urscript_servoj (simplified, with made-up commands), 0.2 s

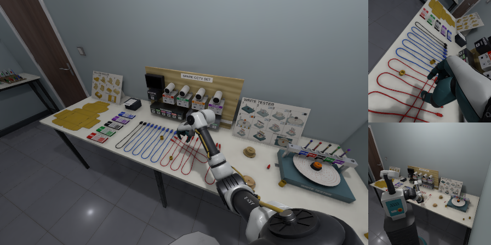R joints 29 20 92 39 -86 -29, 563 -291 174, 4 0 -100, 83 55 4, 17, tips 15 24 124, 15 70 125, 6 44 74, -10 41 66, -21 39 59. Torso joints 420. Base. Camera 72 -44 736, 70 -35 -62, -45 -89 0
servoj([0.5099, 0.3437, 1.6021, 0.6820, -1.5019, -0.5024])
rq_move(209)
set_thumb([0.015, 0.024, 0.124])
set_index([0.015, 0.070, 0.125])
set_middle([0.006, 0.044, 0.074])
set_ring([-0.010, 0.041, 0.066])
set_little([-0.021, 0.039, 0.059])
set_torso([0.420])
set_base([0.000, 0.000, 0.0000])

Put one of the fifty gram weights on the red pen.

servoj([0.5027, 0.2080, 1.5009, 0.5354, -1.4156, -0.5355])
rq_move(208)
set_base([0.000, 0.000, 0.0001])
